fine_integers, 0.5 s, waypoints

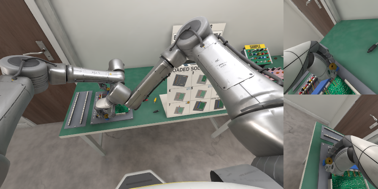R 487 144 45, 0 0 -100, 38 93 0, 20, tips 15 31 134, 26 67 135, 7 67 136, -11 43 71. L 706 145 45, 0 0 -100, -38 -93 0, 21, tips 15 -31 134, 26 -68 136, 7 -67 136, -11 -43 72. Base. Camera 135 -10 598, 65 -10 -75, -15 -99 0
48715,14391,4457,6037,30815,20,2001,1534,3095,13407,2562,6722,13549,688,6711,13555,-1067,4348,7143,70619,14467,4516,-30829,6024,-72,2060,1527,-3077,13443,2600,-6802,13574,690,-6711,13594,-1068,-4340,7158,0,0,0

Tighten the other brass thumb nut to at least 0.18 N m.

48873,14724,4519,6849,30661,28,96,1964,7007,11665,2265,4690,12724,592,4873,12595,-1065,4354,6621,70780,14771,4458,-30682,6740,-43,188,1879,-6209,12229,2291,-5211,13029,596,-5389,12913,-1067,-4345,6635,-3,-8,0
